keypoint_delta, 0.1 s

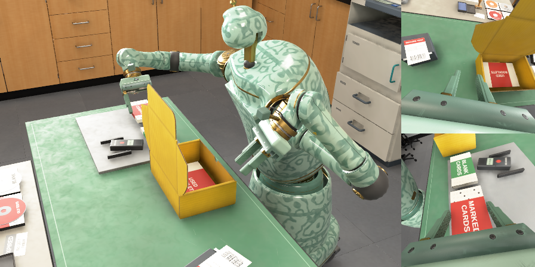R -215 760 1516, 30 69 -66, -91 1 -41, 82. L 108 628 937, -68 72 -13, -19 -1 98, 36. Base. Camera 1582, 0 50 87, 100 0 0

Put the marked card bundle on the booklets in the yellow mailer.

R520483461492499496506499503 L500500500 B500500500
